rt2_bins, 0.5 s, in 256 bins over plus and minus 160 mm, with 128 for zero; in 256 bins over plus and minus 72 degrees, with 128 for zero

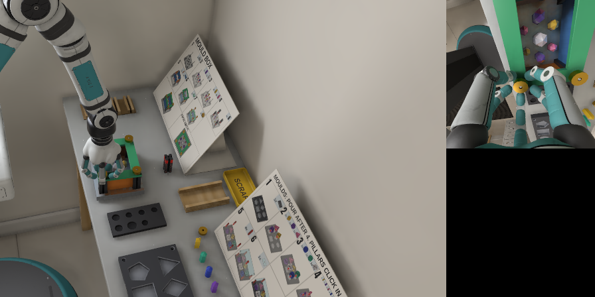R 411 55 105, 0 0 -100, 38 -92 0, 36, tips 0 -26 147, 25 -8 146, 16 21 146, -15 20 146, -24 -8 146. Base. Camera 204 -952 1335, 36 60 -72, 92 -36 15

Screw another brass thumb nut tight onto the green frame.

0 128 128 128 128 128 227 199 128 128 128 128 128 128 128 128 128 128 128 128 128 128 128 128 128 128
